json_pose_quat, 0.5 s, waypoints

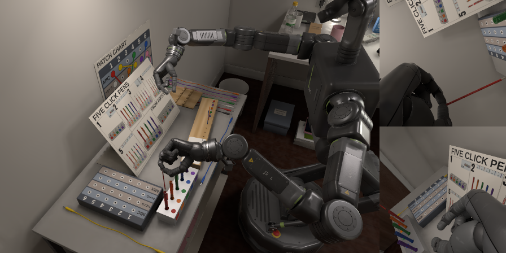R 629 92 1058, -44 72 -53, 89 42 -17, 4, tips 15 33 124, 16 61 125, 6 43 75, -10 40 66, -21 39 60. L 589 448 1044, 68 67 -29, -70 71 1, 0, tips 18 -39 106, 19 -52 108, 7 -44 64, -10 -43 57, -22 -41 52. Base. Camera 441 916 1695, 10 -71 -70, -99 -14 0
{"right": {"position": [0.629, 0.092, 1.058], "rotation": [0.443, -0.505, -0.715, -0.194], "gripper": 0.004, "thumb": [0.015, 0.033, 0.124], "index": [0.016, 0.061, 0.125], "middle": [0.006, 0.043, 0.075], "ring": [-0.010, 0.040, 0.066], "little": [-0.021, 0.039, 0.060]}, "left": {"position": [0.589, 0.448, 1.044], "rotation": [0.548, -0.305, 0.744, 0.229], "gripper": 0.000, "thumb": [0.018, -0.039, 0.106], "index": [0.019, -0.052, 0.108], "middle": [0.007, -0.044, 0.064], "ring": [-0.010, -0.043, 0.057], "little": [-0.022, -0.041, 0.052]}, "base": [0.000, 0.000, 0.000]}

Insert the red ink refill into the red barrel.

{"right": {"rotation": [0.442, -0.504, -0.716, -0.195], "little": [-0.021, 0.039, 0.059]}, "left": {"position": [0.589, 0.446, 0.998], "rotation": [0.558, -0.306, 0.737, 0.227], "thumb": [0.019, -0.043, 0.104], "index": [0.019, -0.048, 0.105], "middle": [0.007, -0.045, 0.064], "little": [-0.021, -0.041, 0.052]}}
